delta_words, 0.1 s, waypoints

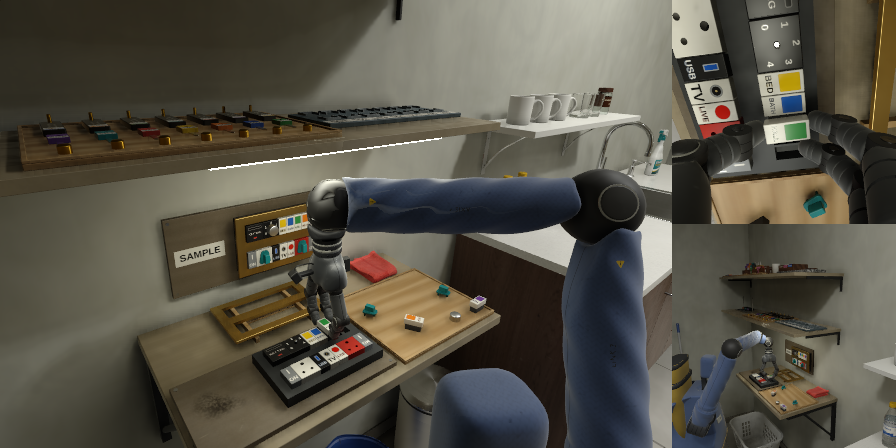R -5 534 737, 3 100 3, -45 -1 90, 36, tips 0 -29 176, 15 32 178, -15 26 177. Base. Camera 602, 1 38 93, 100 -2 0

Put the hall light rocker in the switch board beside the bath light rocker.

R down 3 ccw 1 close 17t500505499i500493498m500498500 B500501500
